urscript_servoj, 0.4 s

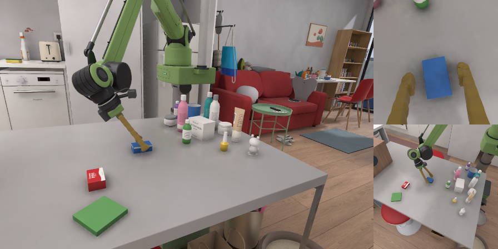R joints -49 70 140 26 111 53, 473 650 33, -55 0 -84, 0 100 0, 70. Torso joints 330. Camera 646 1315 328, -44 -84 -32, -89 45 5
servoj([-0.8530, 1.2191, 2.4487, 0.4453, 1.9340, 0.9312])
rq_move(69)
set_torso([0.330])

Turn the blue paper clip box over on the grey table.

servoj([-0.8549, 1.2278, 2.4564, 0.4467, 1.9324, 0.9337])
